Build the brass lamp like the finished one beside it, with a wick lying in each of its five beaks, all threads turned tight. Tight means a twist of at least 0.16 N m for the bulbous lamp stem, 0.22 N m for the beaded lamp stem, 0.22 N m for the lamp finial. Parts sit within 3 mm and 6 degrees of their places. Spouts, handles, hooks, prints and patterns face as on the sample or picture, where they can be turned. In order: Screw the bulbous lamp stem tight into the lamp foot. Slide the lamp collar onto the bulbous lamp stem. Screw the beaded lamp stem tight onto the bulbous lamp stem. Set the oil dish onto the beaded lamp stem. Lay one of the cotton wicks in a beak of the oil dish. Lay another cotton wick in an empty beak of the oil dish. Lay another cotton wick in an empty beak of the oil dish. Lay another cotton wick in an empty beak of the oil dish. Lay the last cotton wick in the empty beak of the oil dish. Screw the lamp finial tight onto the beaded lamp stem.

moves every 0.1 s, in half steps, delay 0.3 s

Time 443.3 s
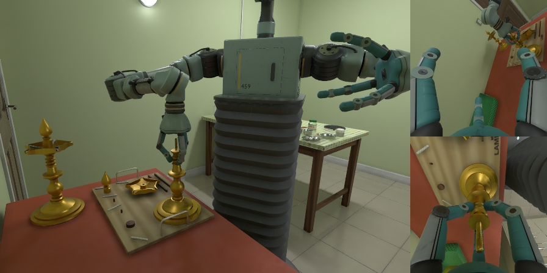C514 R478564426500600501596500471022t500482645i517509646m484510645e424512470 L568501375402510517520543588142t500582647i571459647m429459647e680494410

hold
hold
Rt500526485i464482472m532479474
hold
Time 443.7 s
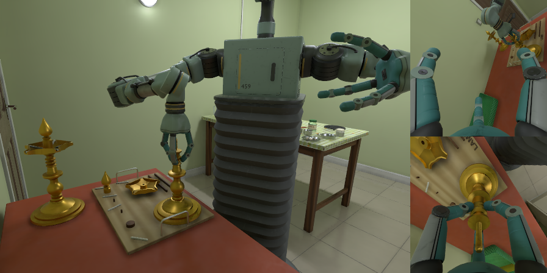C514 R478564426500600501581500441022t500482645i517509646m484510645e425516470 L568501375402510517520543588142t500582647i571459647m429459647e680494410

Rt500520490i471486481m526483482
R498496502498494500500t500507497i489495495m510494495
R498496502498484500500t500499500i501500500m500501500
R498496502500460500500t500498500i502501500m499501500
